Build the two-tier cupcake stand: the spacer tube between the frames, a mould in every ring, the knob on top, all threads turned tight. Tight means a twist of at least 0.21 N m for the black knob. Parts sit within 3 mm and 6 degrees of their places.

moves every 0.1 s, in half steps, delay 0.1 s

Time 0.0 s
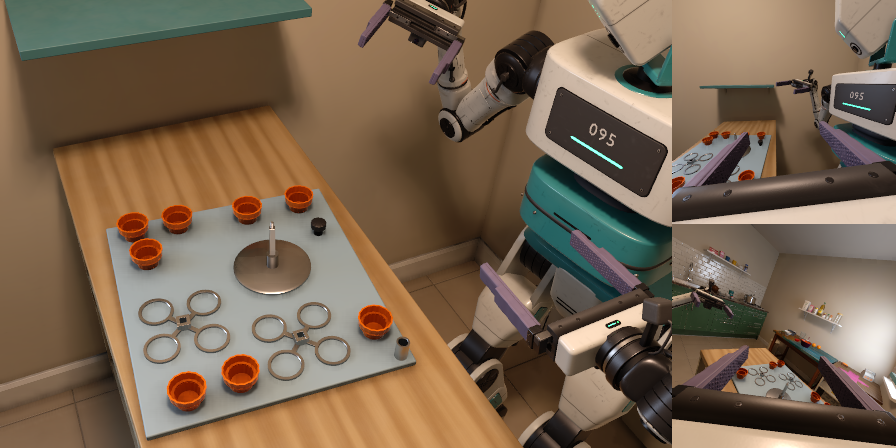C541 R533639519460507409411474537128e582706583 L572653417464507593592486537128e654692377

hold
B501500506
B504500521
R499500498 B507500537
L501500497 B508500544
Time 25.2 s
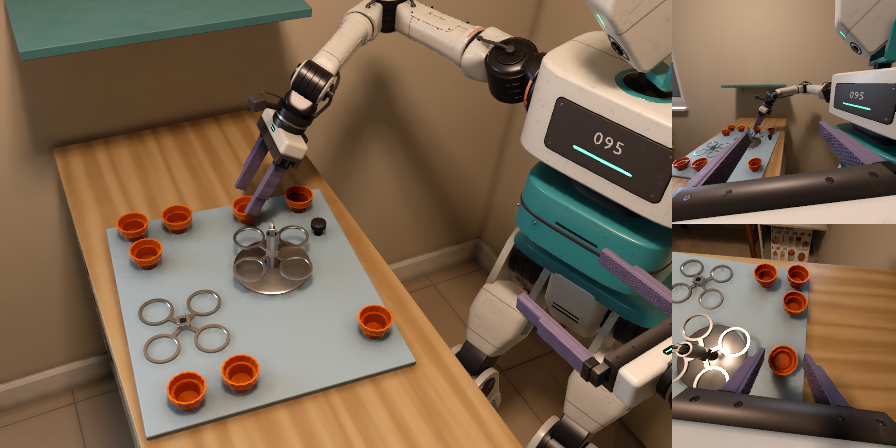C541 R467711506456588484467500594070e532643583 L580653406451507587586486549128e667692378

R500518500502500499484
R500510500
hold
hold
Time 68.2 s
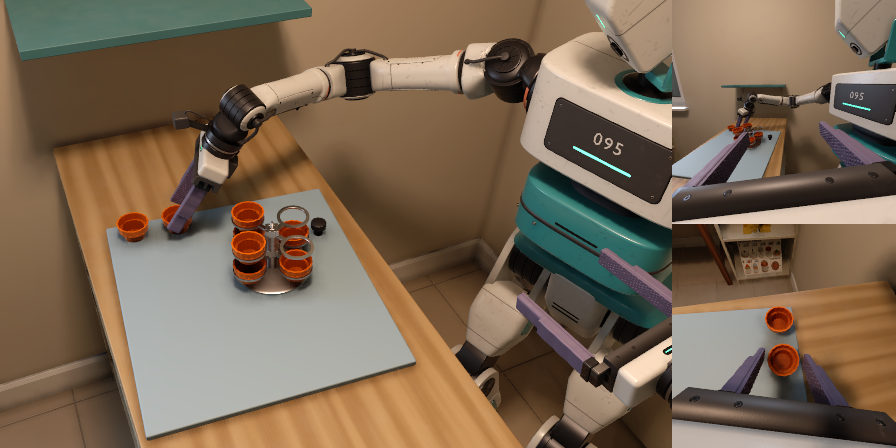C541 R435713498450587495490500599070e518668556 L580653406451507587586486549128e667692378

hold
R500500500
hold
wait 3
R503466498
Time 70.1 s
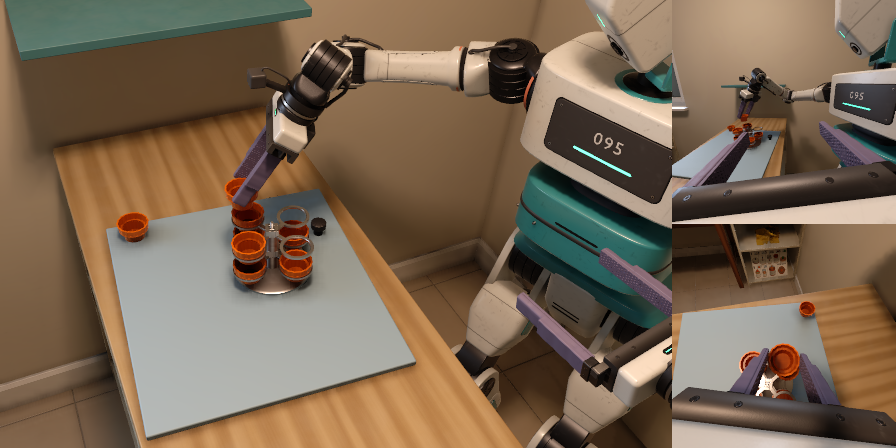C541 R473680475449586496492500600056e511654544 L580653406451507587586486549128e667692378

R591520449501502497500e489470456
R570542461e493478472
R547558473e497488483
R524558486499500498500e500502496
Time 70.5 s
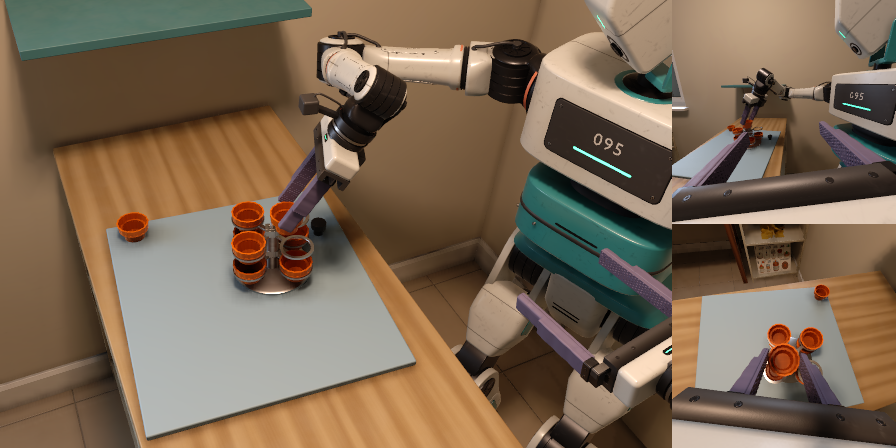C541 R490687465449586497493499600056e509650538 L580653406451507587586486549128e667692378

R509544495
R502524499
hold
hold
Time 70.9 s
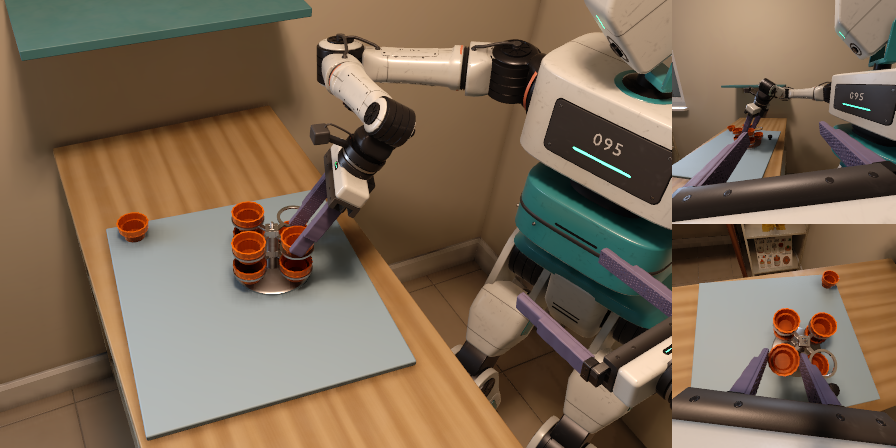C541 R492695464450586497493500600056e509651538 L580653406451507587586486549128e667692378

hold
R498506501
R498512501500500500508
R498510501
hold
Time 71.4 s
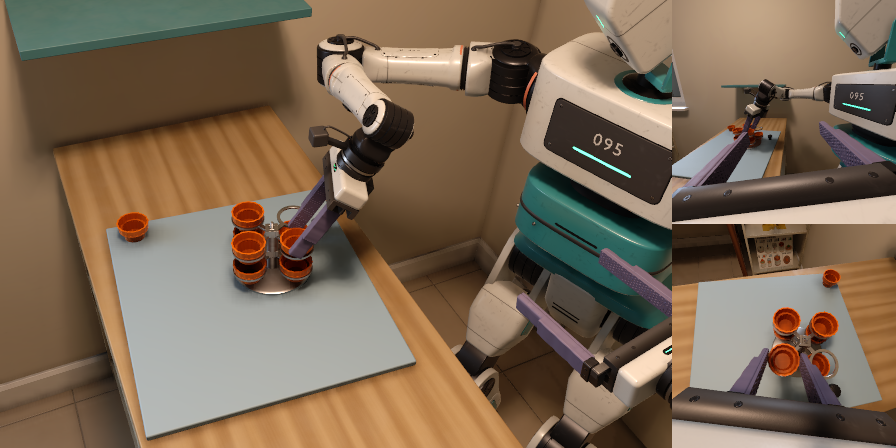C541 R492696464450587497493500600056e509652539 L580653406451507587586486549128e667692378

hold
R500500500
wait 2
R490474503500498500500
R476452507500496500500
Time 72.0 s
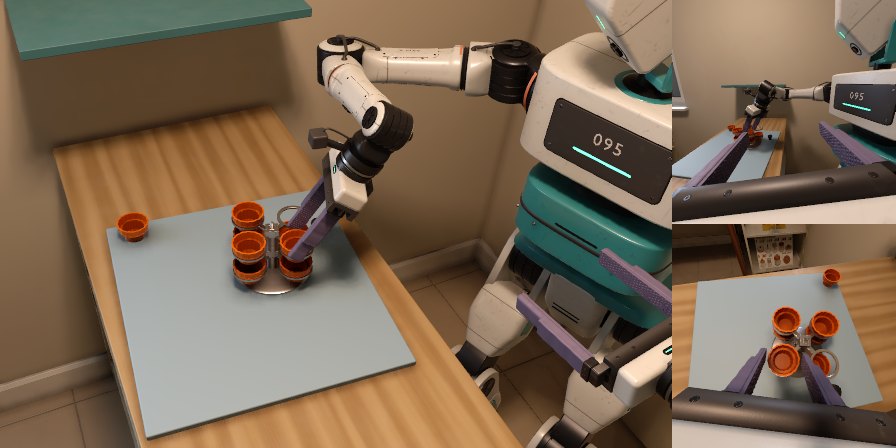C541 R491694465450587496493500600064e510651539 L580653406451507587586486549128e667692378

R446458519500494500500
R417478528500494500500
R402496534499492503500
R401506533499492503506
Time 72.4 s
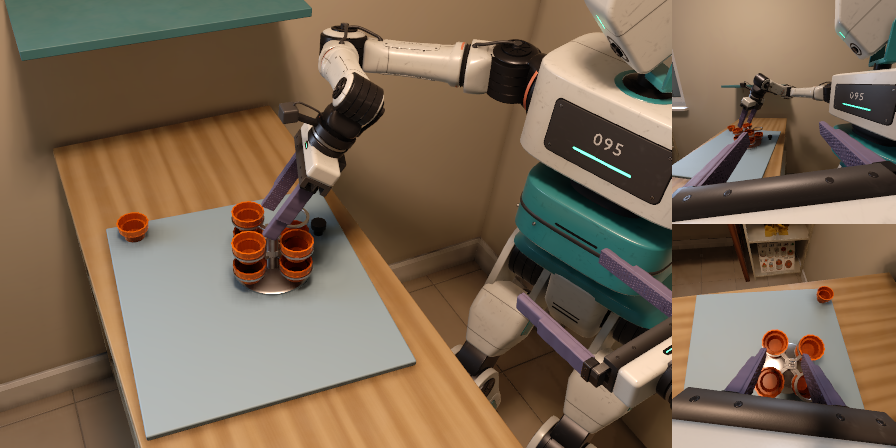C541 R478688469450587494489500599064e510649544 L580653406451507587586486549128e667692378

R401514533499492503500
R401520533499492503500
R401524533499492503500
R403526532499492503500
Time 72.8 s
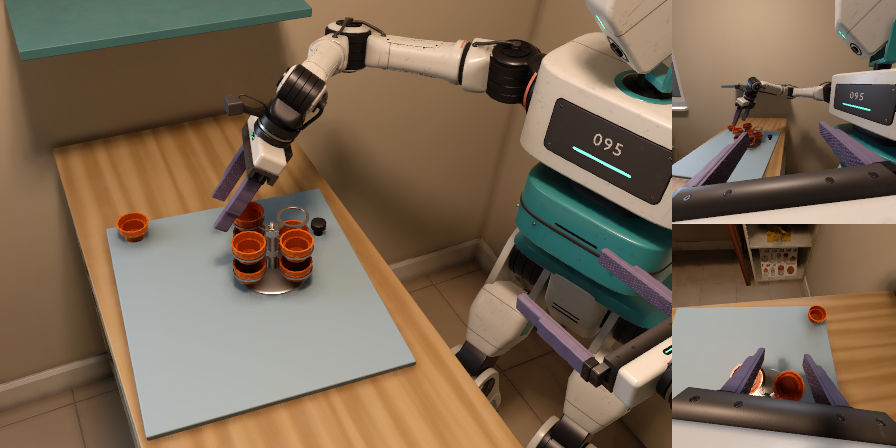C541 R457692477450586491483500598070e513650552 L580653406451507587586486549128e667692378

R403526532499492503500e502498508
R403528532499492503500
R403528532499492503500
R405530531499492503500
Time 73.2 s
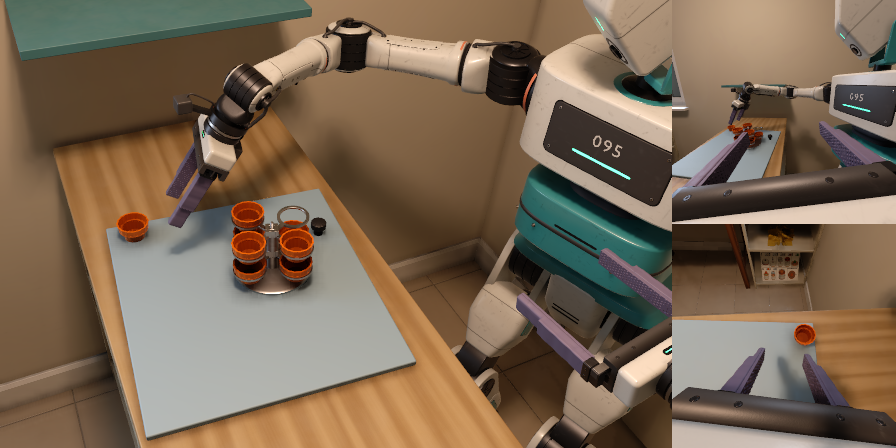C541 R436698484450586488477500597070e513650553 L580653406451507587586486549128e667693377

R408534529499492503500
R418534526499492503500
R445534517
R473530506
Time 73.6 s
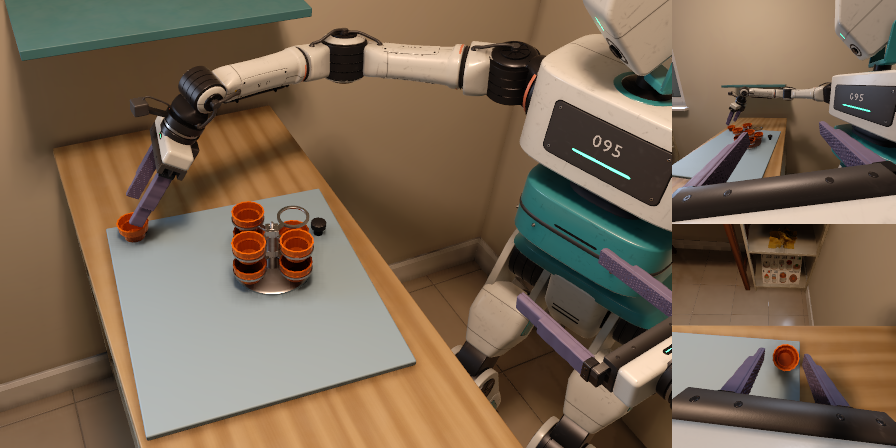C541 R416706491450585485471500596070e511653545 L580653406451507587586486549128e667692377

R493518499
hold
hold
hold
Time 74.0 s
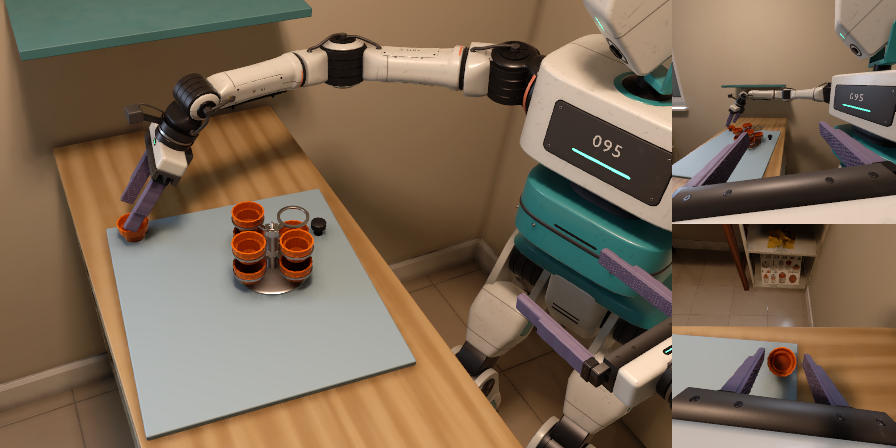C541 R415708491450585485471500596070e511654544 L580653406451507587586486549128e667692377

R501516497
R503528498
R503528498500498500500
R502518499
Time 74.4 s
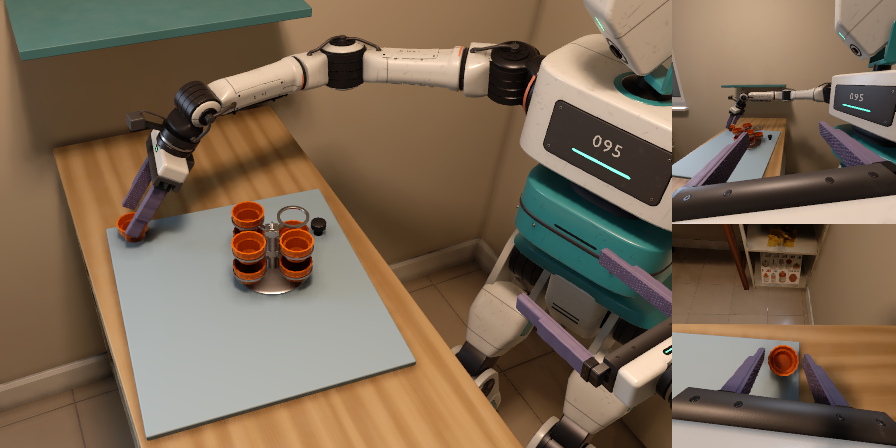C541 R416712491450585485471500596070e511655545 L580653406451507587586486549128e666692377

R500510500
hold
hold
R502500499500500500484
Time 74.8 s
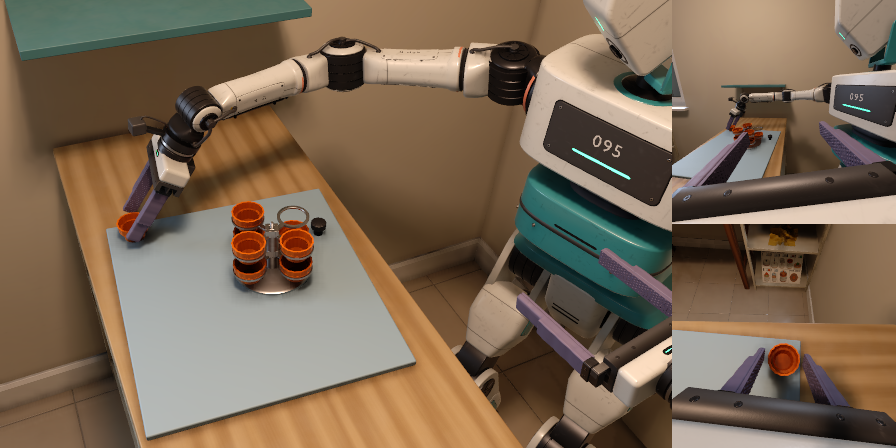C541 R416714491450585484470500596070e511656545 L580653406451507587586486549128e666692377

hold
hold
hold
hold
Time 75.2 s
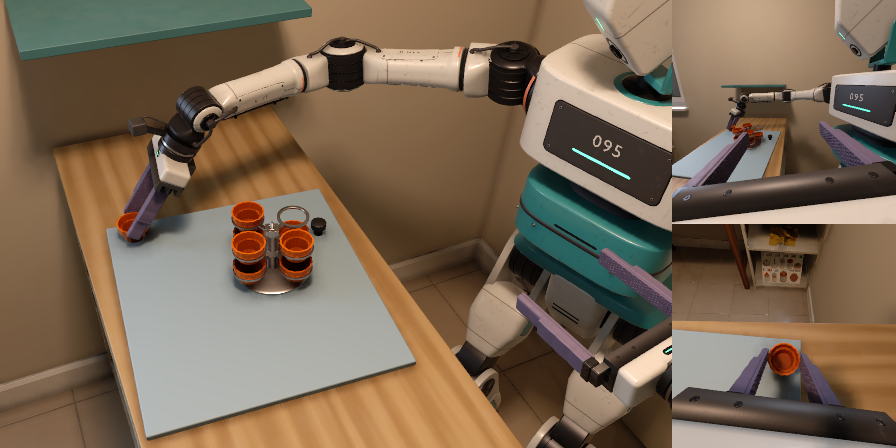C541 R416714490450585484470500596057e511656545 L580653406451507587586486549128e666692377

hold
R504466500
R515430498
R540414498
R564418496500498500500
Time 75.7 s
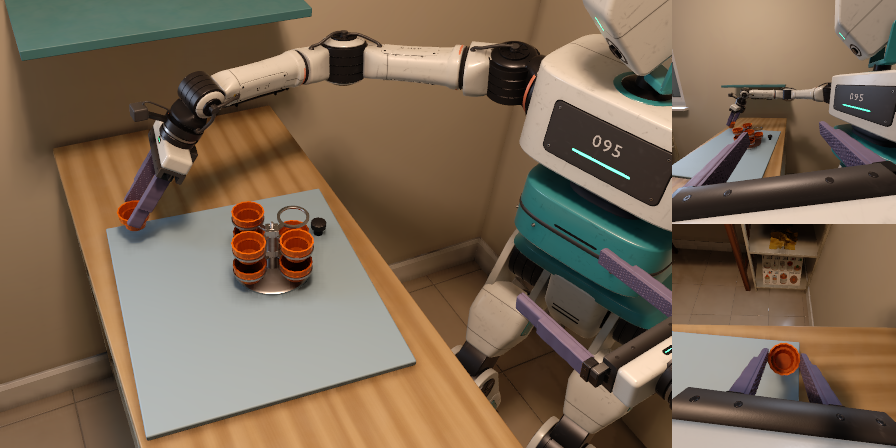C541 R418704490449585484470500596057e511653546 L580653406451507587586486549128e666692377

R583430492
R596444492
R603458492
R607466490499498498500
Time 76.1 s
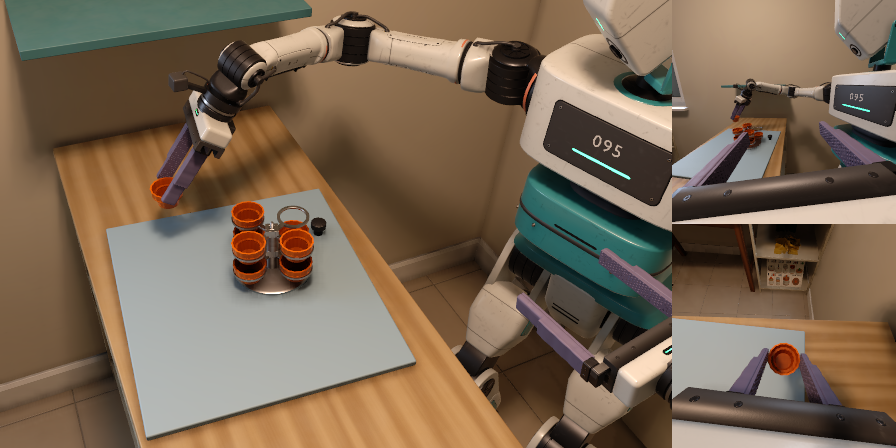C541 R437690489449584484470500595057e515649557 L580653406451507587586486549128e666692377

R609472489
R610478491501498497500
R611484490501498497500e514486524
R613488489
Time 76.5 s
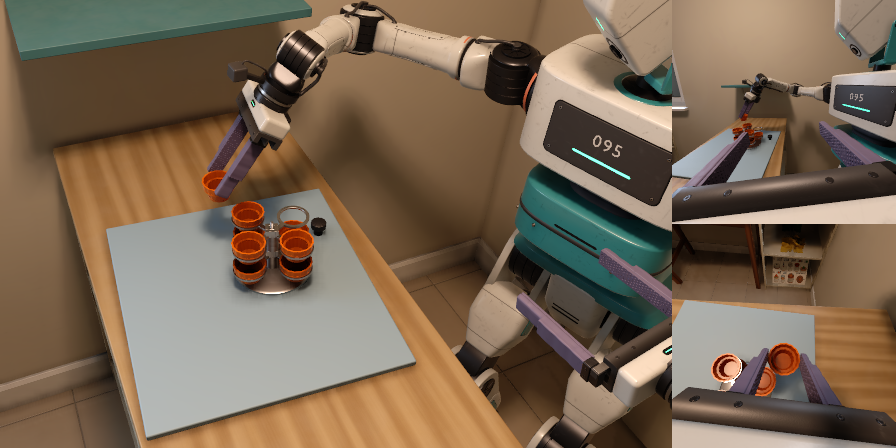C541 R463683486449584483468500595057e519646567 L580653406451507587586486549128e667692378

R614496491501498497500
R610510491
R589532491
R563552494
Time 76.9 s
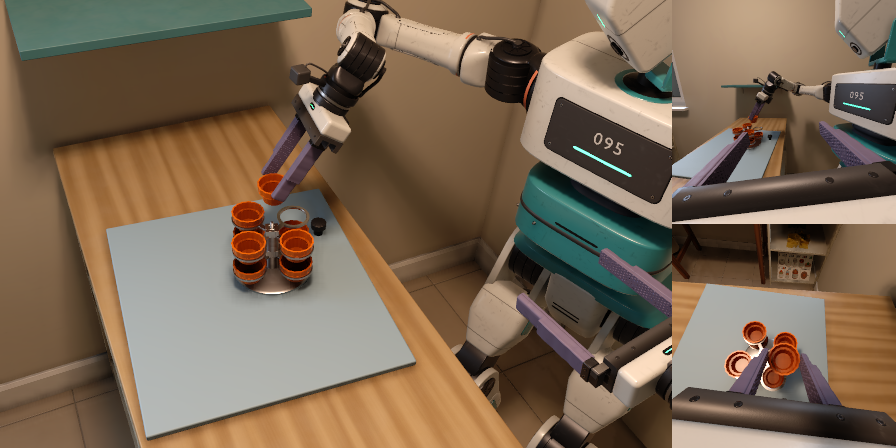C541 R484684485449584483468500595057e521645569 L580653406451507587586486549128e667692378

R535556496499498498500
R512546498
R502526499
R500510500
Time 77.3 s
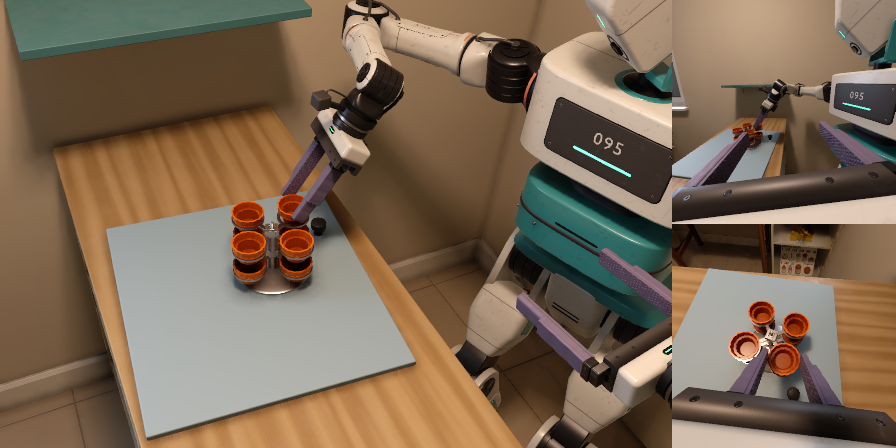C541 R490694484450584482467500594057e522647570 L580653406451507587586486549128e667692378

hold
hold
R500504500
R502508499500500500510
R502508499500500500507
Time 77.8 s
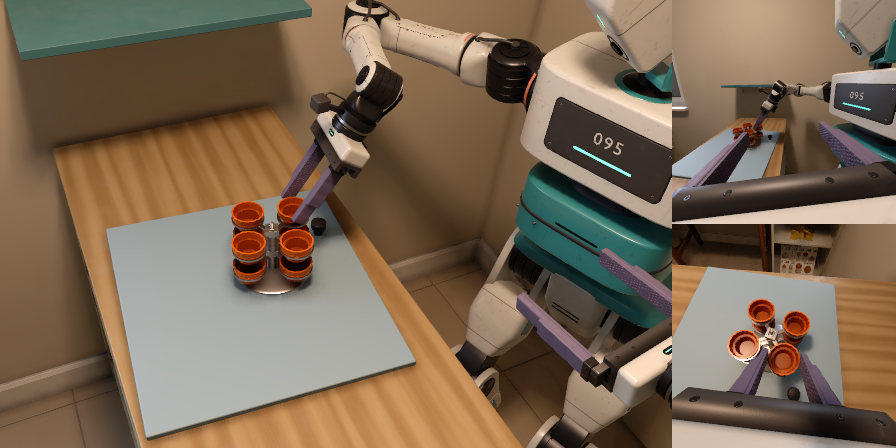C541 R490696484450585482467500594057e522647571 L580653406451507587586486549128e667692378

hold
R500502500
hold
hold
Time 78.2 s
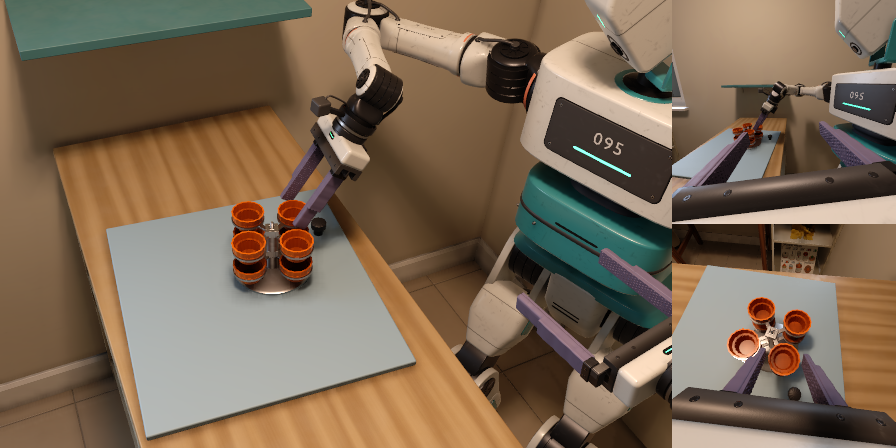C541 R490696484450585482467500594065e522648571 L580653406451507587586486549128e667692378

hold
hold
R504476502504498491500
R506454506507496484500
R514456517510494481500
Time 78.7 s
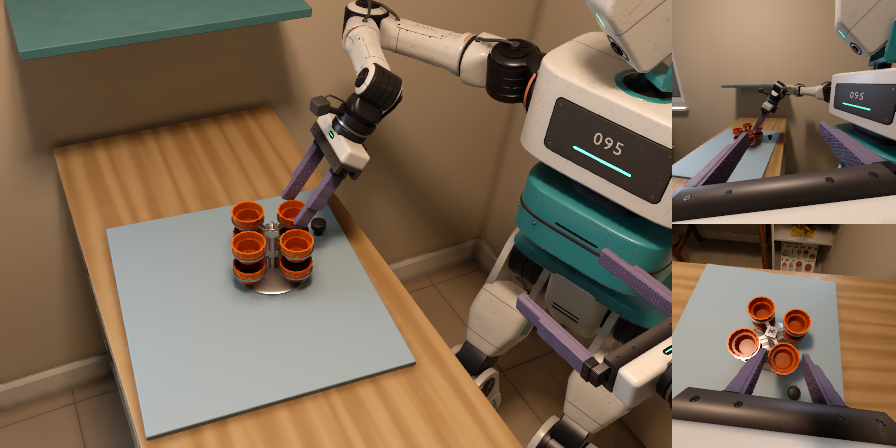C541 R491693484454587483466500594064e521647569 L580653406451507587586486549128e667692378

R524474530512492477480
R530506541512490473500
R534536543512490473500
R532554540514492472500
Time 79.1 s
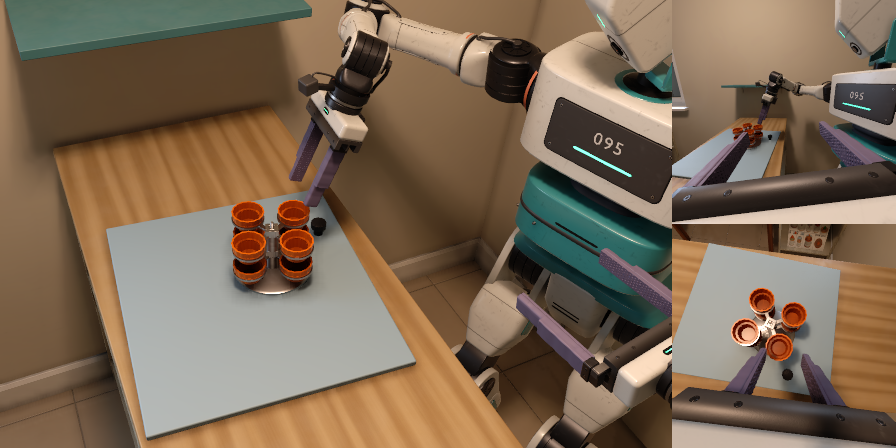C541 R496691491471595488460499591046e523646572 L580653406451507587586486549128e667692378

R528560533514492472500
R520566523514490472500
R515564514512490473500
R509552508510494481500
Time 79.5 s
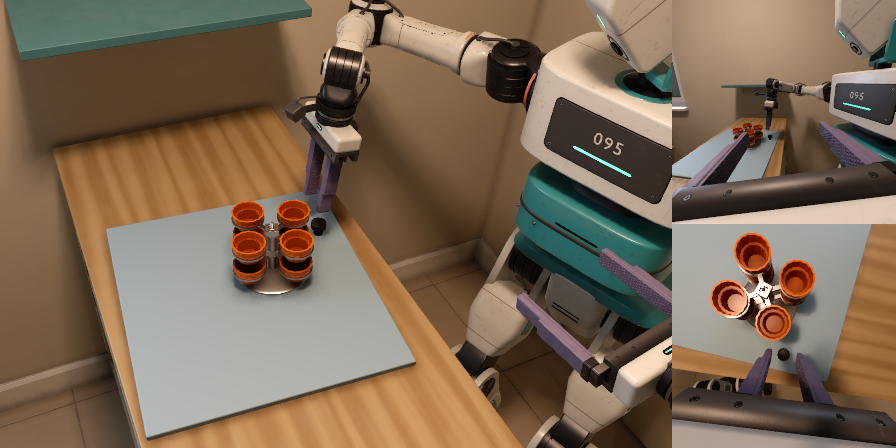C541 R502704497493600497453499588044e522647572 L580653406451507587586486549128e667692378

R505536504504498491500
R503520501
R500506500500500500500
hold
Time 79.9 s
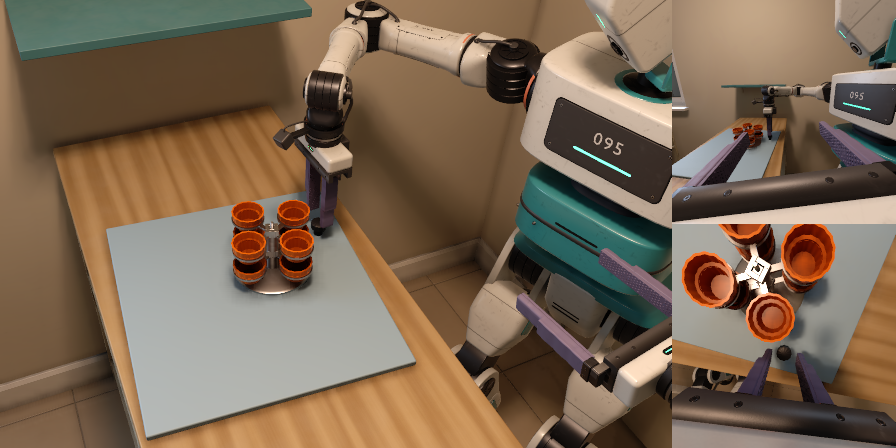C541 R503711498500600500451500587044e522648571 L580653406451507587586486549128e667692378

hold
R499516498500500500500
R499532498
R500532500
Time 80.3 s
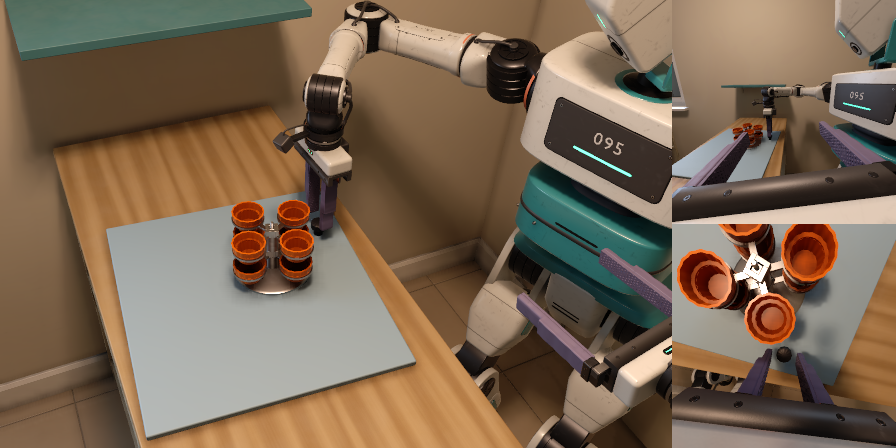C541 R503714498500600500451500587044e522649571 L580653406451507587586486549128e667692378

R500522500
R501512502
R500504500
hold
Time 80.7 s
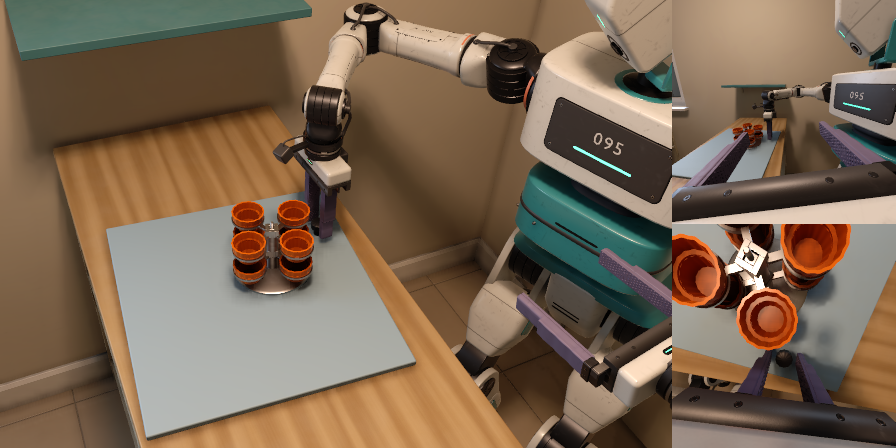C541 R503717498500600500451500587044e522650571 L580653406451507587586486549128e667692378

R500500500500500500460
R500500500500500500460
R500502500500500500460
R500502500500500500466
hold
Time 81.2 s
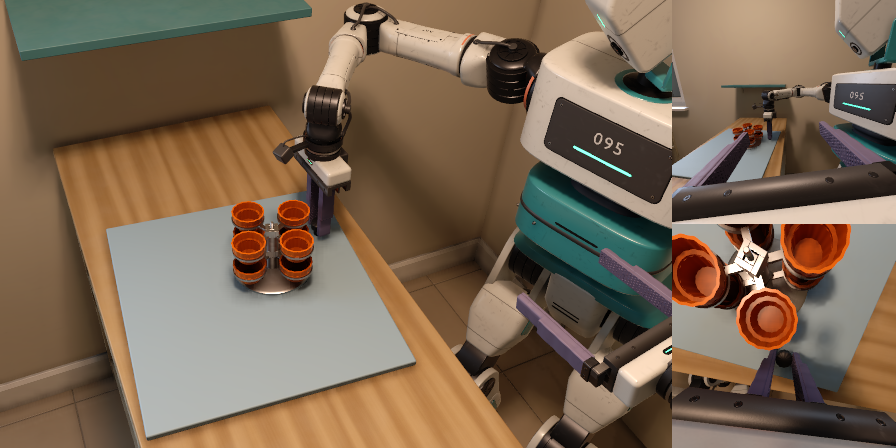C541 R503717498500600500451500587028e522650571 L580653406451507587586486549128e667692378

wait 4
R500468500500490500500
R499434498500480500500
R495414496500472500500
R493410492502466499500e486484480 Le502500499
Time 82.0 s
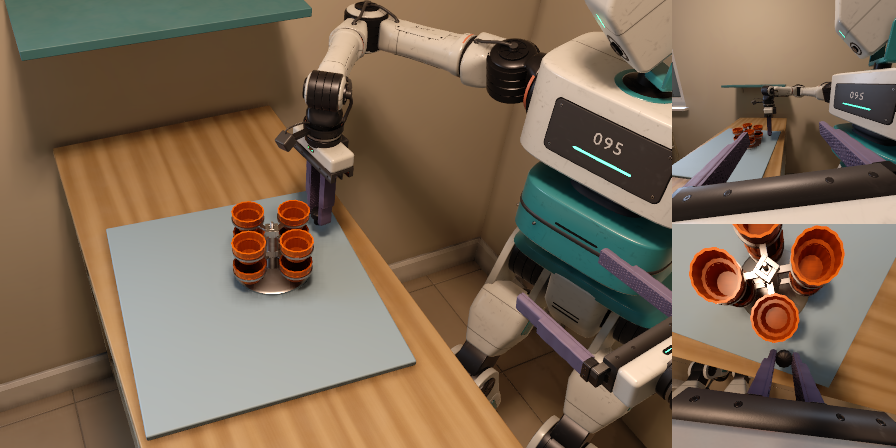C541 R502706498500600500440500580028e521648570 L580653406451507587586486549128e667692378

R489410485502464499500
R483412478500464500500
R471424466500464500500
R462440453500464500500
